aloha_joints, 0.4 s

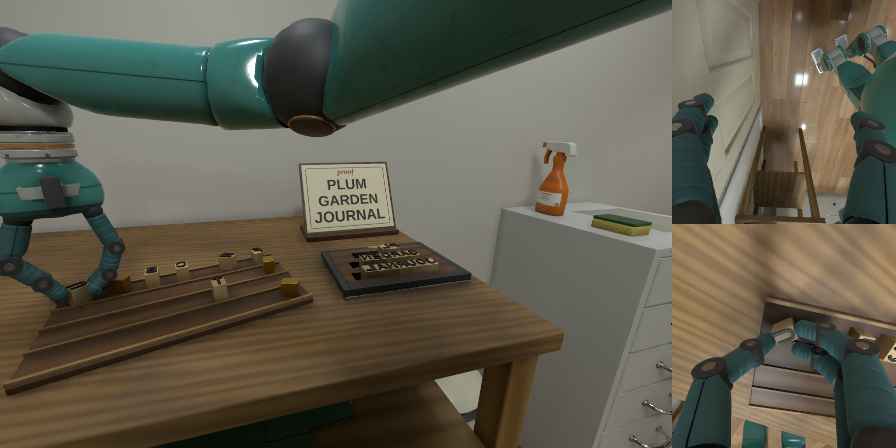R joints 93 27 -55 56 70 -95 133, 615 -73 35, 0 0 -100, 1 -100 0, 16, tips 0 -17 146, 12 18 147, -12 15 146. L joints -42 95 105 140 -47 109 -64, 193 339 275, 1 0 -100, -50 -87 -1, 126, tips 0 75 145, 12 -74 147, -12 -74 147. Torso joints 436. Base. Head -46 16. Camera 169 -67 200, 67 -69 -27, -72 -70 0
[-0.738, 1.660, 1.834, 2.437, -0.825, 1.894, -1.117, 1.00, 0.000, 0.075, 0.145, 0.012, -0.074, 0.147, -0.012, -0.074, 0.147, 1.616, 0.478, -0.958, 0.974, 1.224, -1.653, 2.323, 0.13, 0.000, -0.017, 0.146, 0.012, 0.018, 0.147, -0.012, 0.015, 0.146, 0.436, 0.000, 0.000, 0.000, -0.799, 0.276]

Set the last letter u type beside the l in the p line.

[-0.738, 1.660, 1.834, 2.437, -0.825, 1.894, -1.117, 1.00, 0.000, 0.075, 0.145, 0.012, -0.074, 0.147, -0.012, -0.074, 0.147, 1.617, 0.479, -0.958, 0.975, 1.225, -1.654, 2.323, 0.00, 0.000, -0.013, 0.144, 0.012, 0.014, 0.145, -0.012, 0.012, 0.145, 0.436, 0.000, 0.000, 0.000, -0.799, 0.276]
